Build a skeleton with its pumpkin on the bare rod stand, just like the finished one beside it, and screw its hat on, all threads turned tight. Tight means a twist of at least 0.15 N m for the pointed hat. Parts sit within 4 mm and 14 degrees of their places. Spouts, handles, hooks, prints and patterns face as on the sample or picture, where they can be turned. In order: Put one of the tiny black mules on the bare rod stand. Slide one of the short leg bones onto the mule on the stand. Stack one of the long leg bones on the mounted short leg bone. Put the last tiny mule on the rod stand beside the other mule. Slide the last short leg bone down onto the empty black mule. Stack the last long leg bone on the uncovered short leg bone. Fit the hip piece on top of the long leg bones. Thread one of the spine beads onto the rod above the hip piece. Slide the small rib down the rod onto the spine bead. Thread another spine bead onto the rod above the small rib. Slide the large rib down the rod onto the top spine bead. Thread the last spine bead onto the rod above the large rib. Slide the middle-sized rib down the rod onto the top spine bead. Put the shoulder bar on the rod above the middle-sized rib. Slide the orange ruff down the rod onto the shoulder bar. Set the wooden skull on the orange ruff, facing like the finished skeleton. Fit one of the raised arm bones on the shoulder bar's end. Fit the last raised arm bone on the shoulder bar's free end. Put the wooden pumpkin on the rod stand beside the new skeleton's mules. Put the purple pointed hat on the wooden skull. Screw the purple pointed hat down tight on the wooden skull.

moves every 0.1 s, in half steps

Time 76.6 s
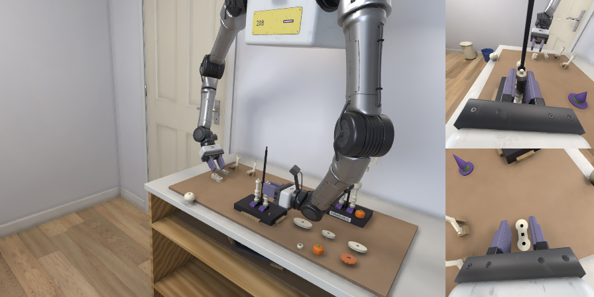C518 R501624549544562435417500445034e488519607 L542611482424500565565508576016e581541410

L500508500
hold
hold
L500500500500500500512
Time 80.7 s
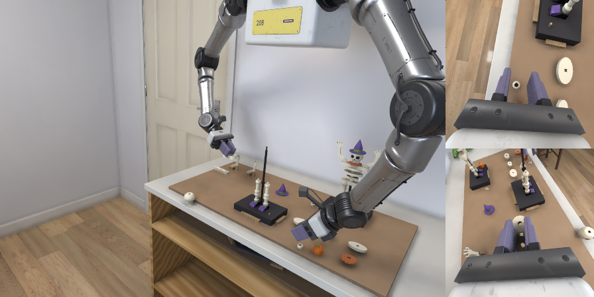C518 R513596529555547431422500437019e480511611 L562626437446571546565500576032e595519381

R537426435494490497500
R539430433498490498500
R534442442500492500500
R527456451502494502500
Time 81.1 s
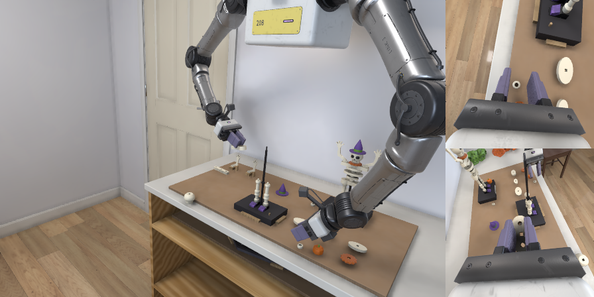C518 R521582515560546435426499432019e470510606 L562626436446571546565500576032e595519381

R526462459504494504500
R520466462504494504500
R515474470504496502500
R517482476502496502500
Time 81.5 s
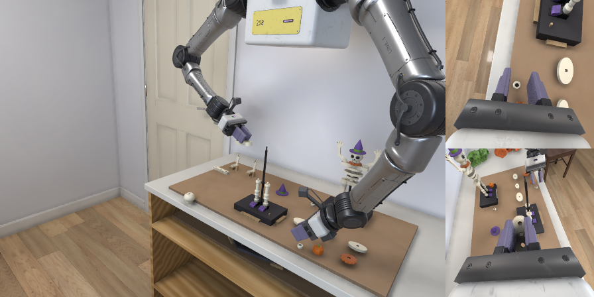C518 R525576508561549438429500430019e458510595 L561626436446571546565500576032e595519381

R518484478502498502500
R513484476504498504500
R511486477504498504500
R513484474504498504500
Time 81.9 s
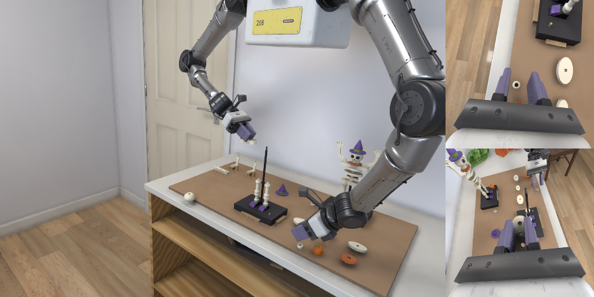C518 R528573503561552441430500428019e465515597 L562626437446571546565500576032e595519381

R525476455505496506500
R539468433507494509500
R548472422509494511500e550574440
R546484426509496509500
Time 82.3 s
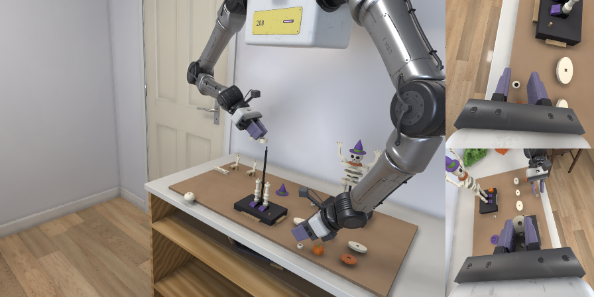C518 R536567491560559446433500426019e474527589 L562626437446571546565500576032e595520381

R536500444505496506500
R528510467502498504500
R515510486
hold
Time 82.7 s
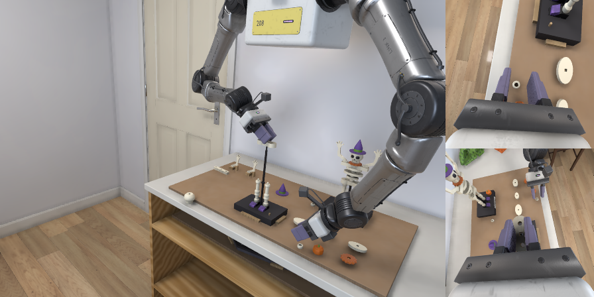C518 R542568482559562448434499425019e481535580 L562626437446571546565500576032e595520381

R500500500
hold
hold
R502500502
R502500502502498500500
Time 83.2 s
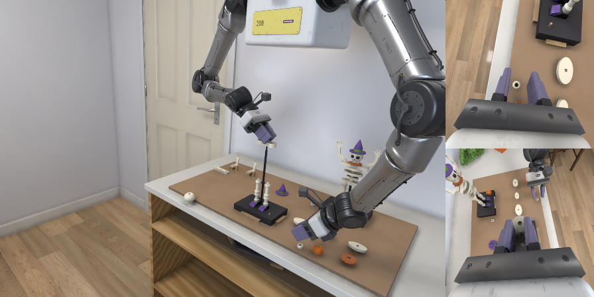C518 R542568482559562448434500425019e481535580 L562626437446571546565500576032e595520381

R502502502
hold
R500506502
R500510500
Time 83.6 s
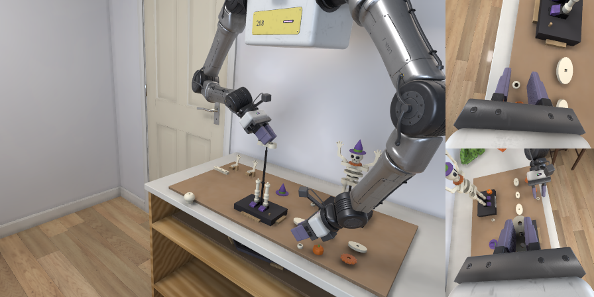C518 R542569482559562449435500424019e481535580 L562626437446571546565500576032e595520381

R500512500
R500512500
R500512500
R500512500
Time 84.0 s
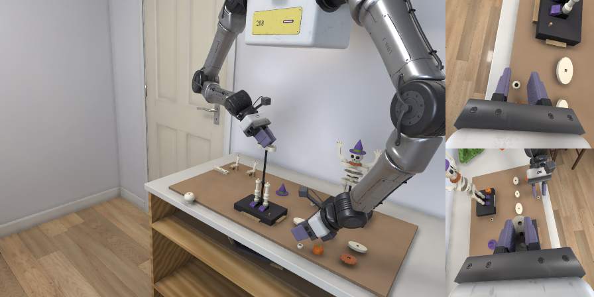C518 R542572482559562449435500424019e481535580 L562626437446571546565500576032e595520381

R500510500
R500510500
R500508500
hold
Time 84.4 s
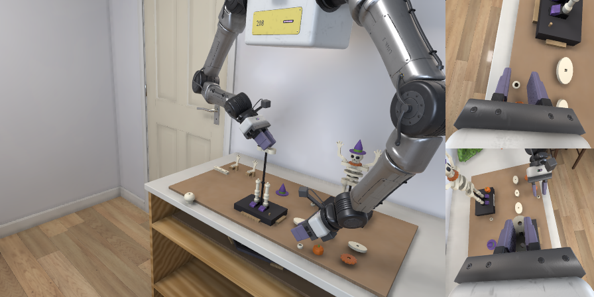C518 R542574482559562449435500424019e481535580 L562626437446571546565500576032e595520381

hold
hold
R500516500
R500538500
R500560500e499504488
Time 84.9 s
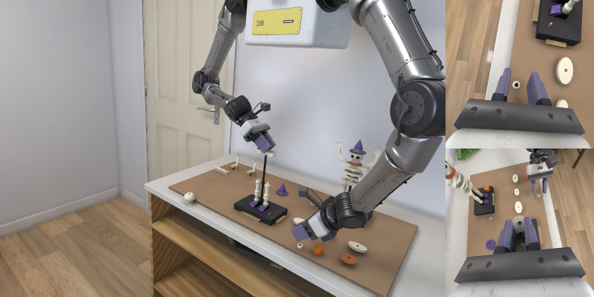C518 R542576482559562449435500424019e482535579 L562626437446571546565500576032e595520381

R500574500e496506482
R500582500e498508478
R500578500e499508476
R500560500500500502500e500506480
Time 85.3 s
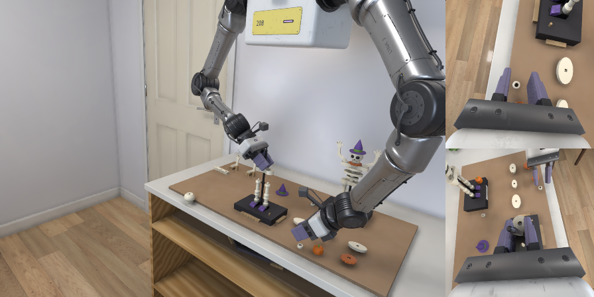C518 R542594482559562449435500424019e481537575 L561626437446571546565500576032e595519381

R500542500
R500526500
R500516500
R500512500
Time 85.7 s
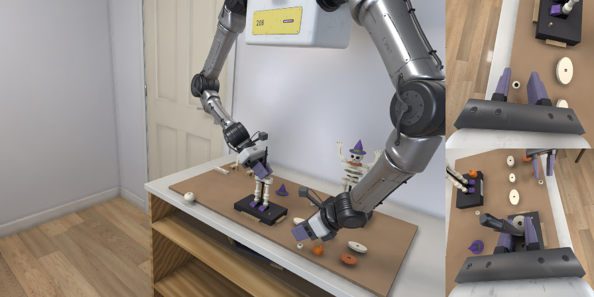C518 R542601482559563449435500424019e481538572 L562626437446571546565500576032e595519381

R500510500
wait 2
R500500500
hold
R500500500500500500511
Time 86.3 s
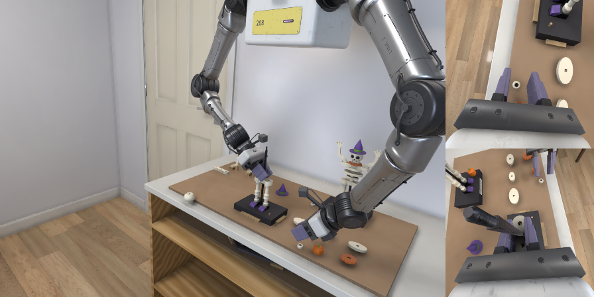C518 R542602482559563449435500424019e481538571 L562626437446571546565500576032e595519381

hold
hold
hold
R498498502 L500502500
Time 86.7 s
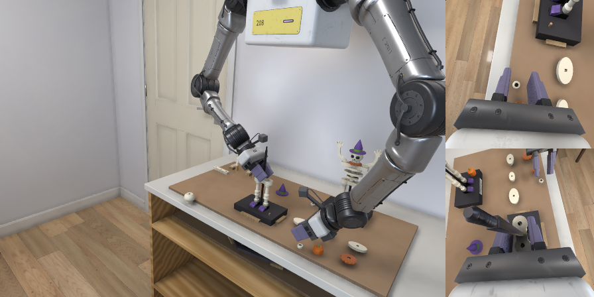C518 R542602482559563449435500424030e481538571 L562626437446571546565500576032e595519381

R489490509 L500512500
R476480521 L502524500
R458470539 L500528500
R446464552 L498528500
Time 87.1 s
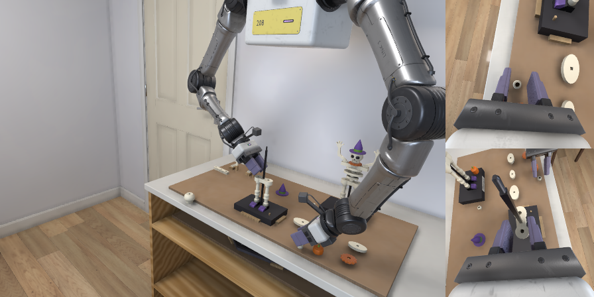C518 R536597488559563449435500424030e477534577 L562631436446571546565500576032e593522383

R435470566e435442550 L500524500
R431478570 L500516500500500500467
R431480568 L500508498
R441480563
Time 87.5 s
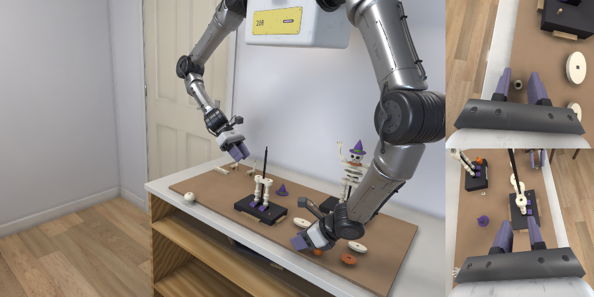C518 R521592503559563449435499424030e463521587 L562634436446571546565500576032e591525385

R455486547
R471490529 L500500500
R485494514
hold
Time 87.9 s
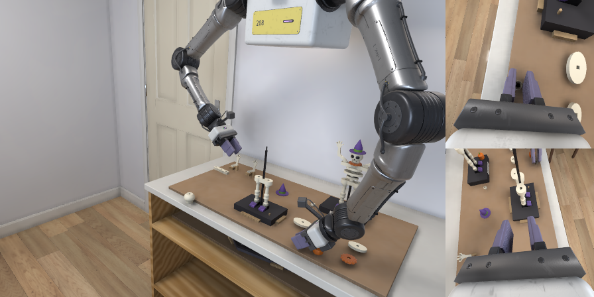C518 R515590509559563449435499424030e458513591 L562634436446571546565500576016e591525385

hold
hold
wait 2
L500482502
L497460506
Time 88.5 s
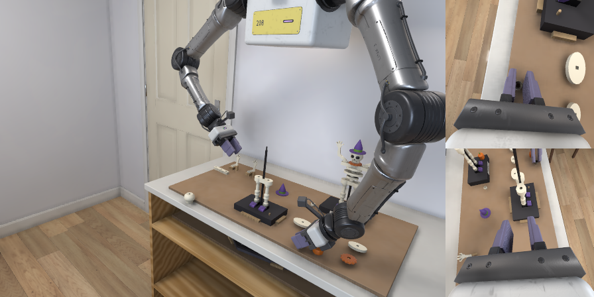C518 R515590509559563449435500424030e457513591 L562632437446571546566500575016e592524385

L490436519
L482422538
L478422553e549474488
L475426559e532484494
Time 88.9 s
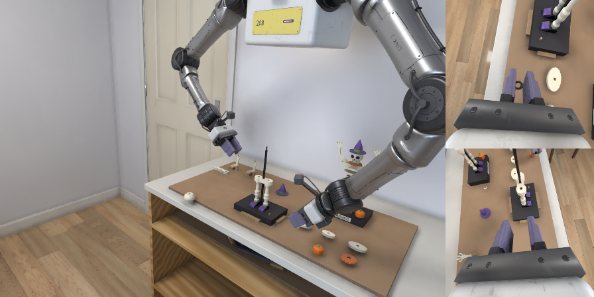C518 R516590509559563449435500424030e457513591 L558617444447571546565500576016e602517380

L471424564e499490490
L469420568e468492484
L469418568e454496483
L473418567e452500489
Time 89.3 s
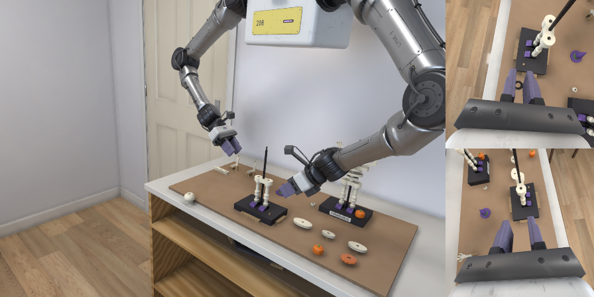C518 R515590509559563449435500424030e457513591 L552600458446571546565500576016e597515377

L475416565e453504495
L475416563e452508499
L475416565
L473416565
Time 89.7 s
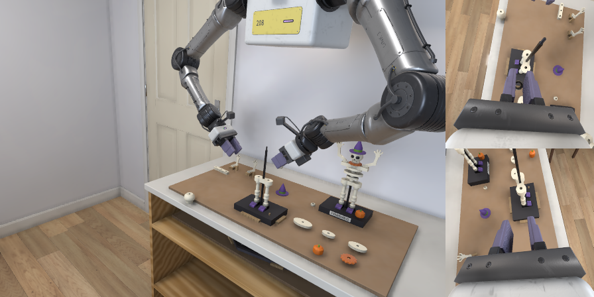C518 R515590509559563449435500424030e457513591 L546581472447571546565500576016e586517377

L471426562
L468444558
L471470548
L474496533
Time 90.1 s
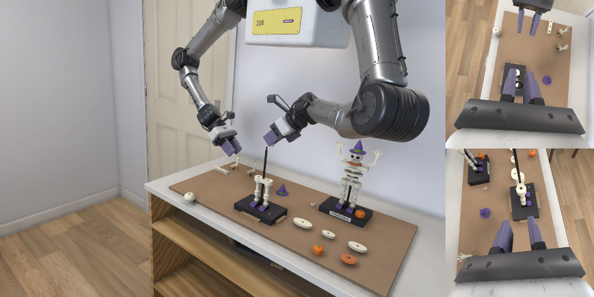C518 R515590509559563449435500424030e457513591 L541569483447571546566500575016e576523383

L484506516
hold
L500500500
hold
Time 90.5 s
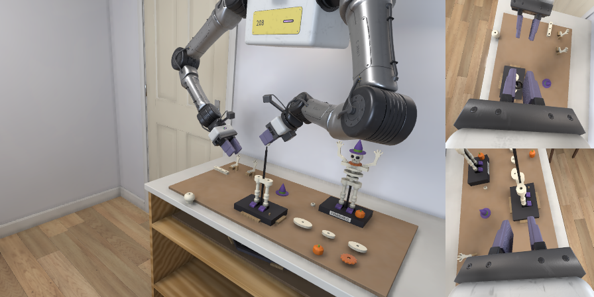C518 R515590509559563449435500424030e457513591 L538570486447571546565500576016e574525385

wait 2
L498500500
L498502500
hold
L500504500
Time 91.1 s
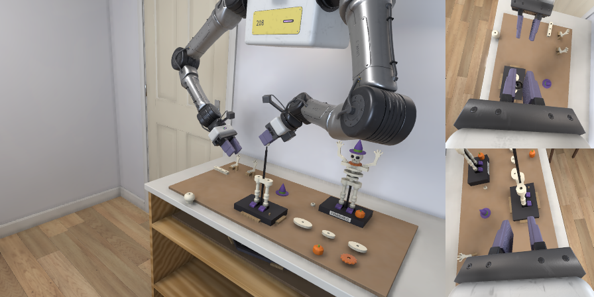C518 R515590509559563449435500424030e457513591 L537570487446571546565500576016e573525385

L500510500
L500512500
L500512500
L500512500
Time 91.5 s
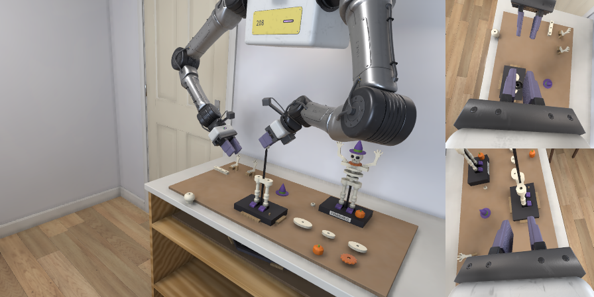C518 R515590509559563449435500424030e457513591 L537573487446571546565500576016e574525385

L500510500
L500510500
L500512498
L500510500
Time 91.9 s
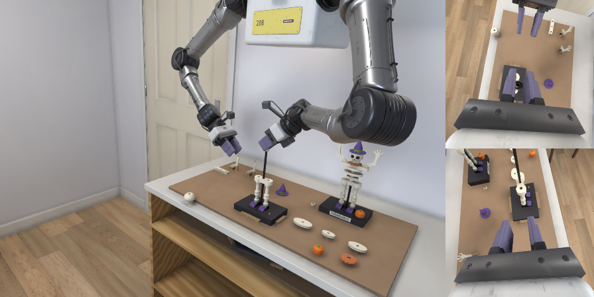C518 R515590509559563449435500424030e457513591 L537575486446571546565500576016e574526386

L500504500
hold
hold
L500514500
L500532500
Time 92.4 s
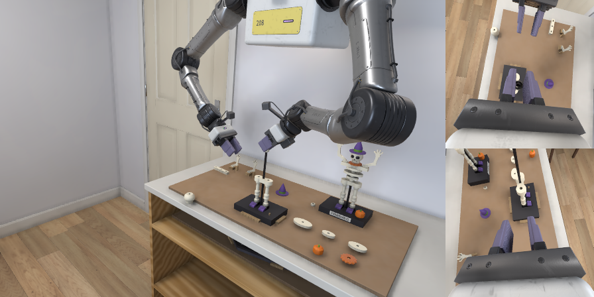C518 R515590509559563449435500424030e457513591 L537576486446571546565500576016e574526386

L500552500
L500566500
L500572500
L502570500
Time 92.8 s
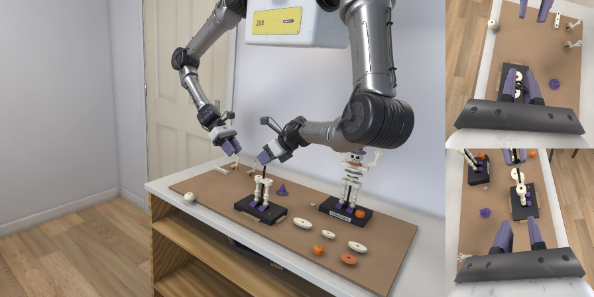C518 R515590509559563449435500424030e457513591 L537588487446571546565500576016e576529390

L500558500
L500542500
L500526500
L502516500
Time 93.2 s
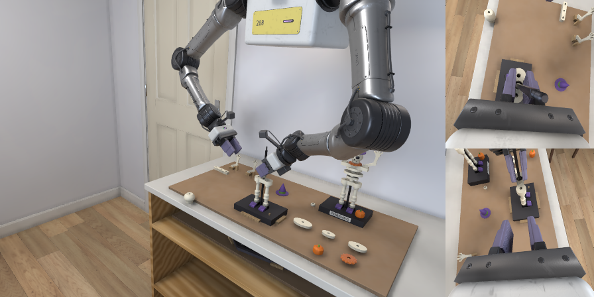C518 R515590509559563449435500424030e457513591 L537599487446571546565500576016e577532393

hold
L500502498
hold
hold
L500500500500500500512
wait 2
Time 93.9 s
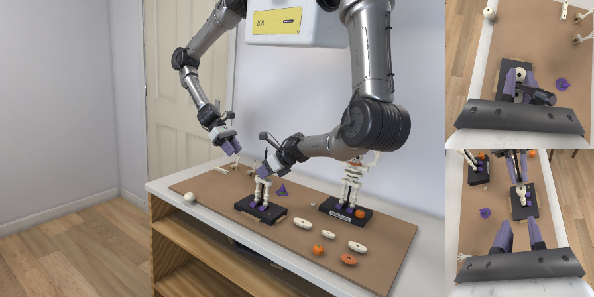C518 R515590509559563449435500424030e457513591 L537601486446571546565500576016e578532393

hold
hold
hold
L502498500
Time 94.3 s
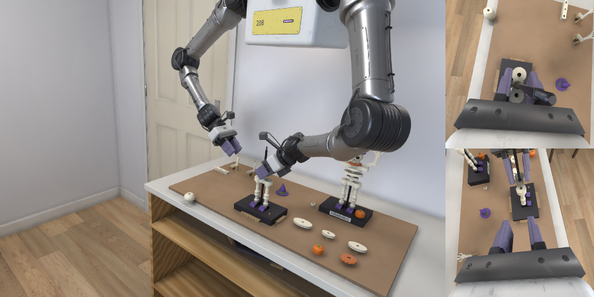C518 R515590509559563449435500424030e457513591 L538601486446571546565500576028e578532393

L509490491
L522482481
L535482470
L544490465500500500510
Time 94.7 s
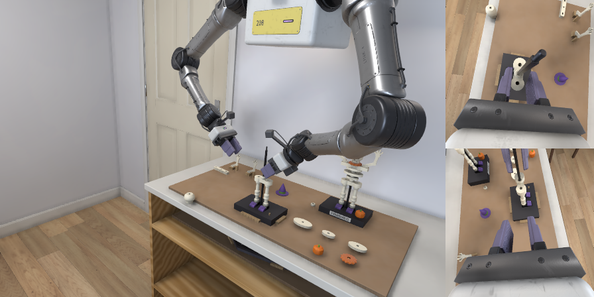C518 R515590509559563449435500424030e457513591 L542598483447571546565500576028e582529389

L558512459
L567532452
L573546449e565480489
L573554449e560484497
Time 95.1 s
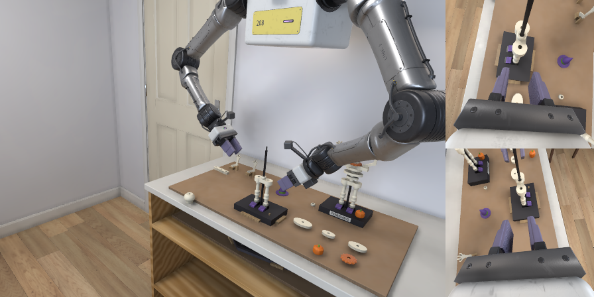C518 R515590509559563449435500424030e457513591 L558605471446571546565500576038e595524386

L571554452
L573554451
L573552449
L573550447500502500500e520494502
